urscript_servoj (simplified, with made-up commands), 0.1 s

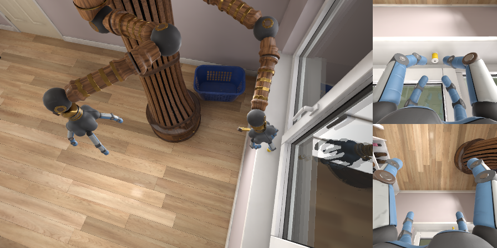R joints -27 105 86 118 75 86 -2, 519 -498 411, 0 0 -100, 0 100 0, 195, tips 0 -110 179, 109 0 179, 0 109 179, -109 0 179. L joints 25 85 -111 68 -112 71 -128, 892 241 127, 27 29 -92, -96 4 -27, 62, tips 0 41 179, 40 0 179, 0 -40 178, -40 0 178. Torso joints 591. Camera 1035 -262 1247, -38 14 -91, 48 87 -6
right: servoj([-0.4666, 1.8397, 1.4939, 2.0657, 1.3019, 1.5087, -0.0305])
right: rq_move(0)
right: set_thumb([0.000, -0.110, 0.179])
right: set_index([0.109, 0.000, 0.179])
right: set_middle([0.000, 0.109, 0.179])
right: set_ring([-0.109, 0.000, 0.179])
left: servoj([0.4392, 1.4863, -1.9306, 1.1929, -1.9572, 1.2355, -2.2277])
left: rq_move(174)
left: set_thumb([0.000, 0.041, 0.179])
left: set_index([0.040, 0.000, 0.179])
left: set_middle([0.000, -0.040, 0.178])
left: set_ring([-0.040, 0.000, 0.178])
set_torso([0.591])

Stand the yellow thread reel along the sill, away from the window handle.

left: servoj([0.4273, 1.4595, -1.9406, 1.1257, -1.9674, 1.1925, -2.2632])
left: rq_move(173)
left: set_thumb([0.000, 0.042, 0.179])
left: set_index([0.041, 0.000, 0.179])
left: set_middle([0.000, -0.041, 0.179])
left: set_ring([-0.041, 0.000, 0.179])
